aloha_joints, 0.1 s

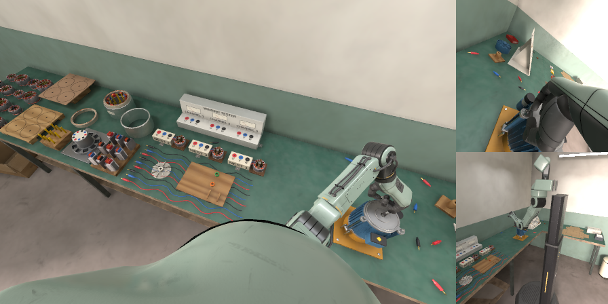R joints 30 33 74 -38 -95 69, 571 -427 184, -2 -4 -100, -28 -96 4, 6, tips 22 38 128, 24 74 130, 8 52 89, -13 48 80. Torso joints 753. Base. Head 19 54. Camera 99 24 923, 55 19 -81, 33 -94 0
[0.523, 0.572, 1.291, -0.669, -1.652, 1.197, 0.05, 0.022, 0.038, 0.128, 0.024, 0.074, 0.130, 0.008, 0.052, 0.089, -0.013, 0.048, 0.080, 0.753, 0.000, 0.000, 0.000, 0.336, 0.950]

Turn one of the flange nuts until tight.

[0.526, 0.563, 1.305, -0.658, -1.629, 1.158, 0.05, 0.021, 0.038, 0.128, 0.024, 0.074, 0.130, 0.007, 0.052, 0.089, -0.013, 0.048, 0.081, 0.753, 0.000, 0.000, 0.000, 0.333, 0.950]
